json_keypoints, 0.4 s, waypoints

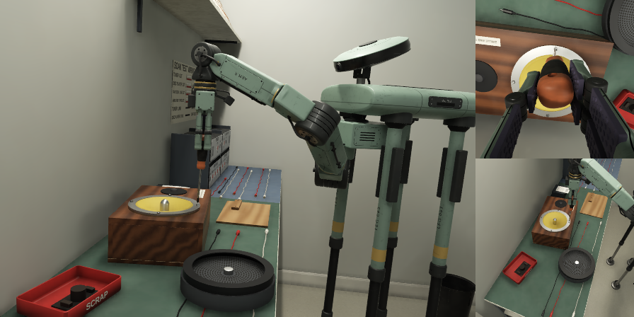R 693 86 323, 0 0 -100, 11 99 0, 31. Base. Camera 876 1234 462, -24 -96 -15, -97 24 7
{"arm": {"points": [693.6, 87.0, 443.1, 690.1, 61.0, 323.3, 696.0, 111.9, 323.0]}, "base": [0.0, 0.0, 0.000]}

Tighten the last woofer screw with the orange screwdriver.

{"arm": {"points": [695.1, 82.4, 443.2, 702.1, 75.2, 323.2, 687.4, 88.8, 323.2]}, "base": [0.0, 0.1, 0.000]}
